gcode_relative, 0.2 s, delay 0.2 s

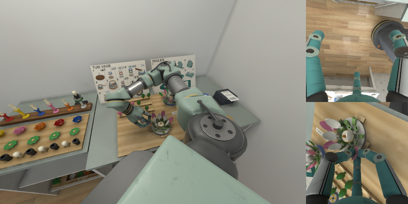R 320 -311 105, -38 -43 -82, 52 64 -57, 3, tips 0 -12 146, 6 4 146, -8 5 145. L 554 334 340, 0 0 -100, 0 -100 0, 142, tips 0 82 147, 71 -41 147, -71 -41 147. Base. Head -51 45. Camera 78 -63 613, 45 -55 -70, -77 -63 0

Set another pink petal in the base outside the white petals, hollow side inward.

T1 G91 G1 X0.0 Y0.0 Z0.0 A0.0 B0.0 C0.0 S0.0
T1 M100 (thumb) 0.0 1.8 -1.9
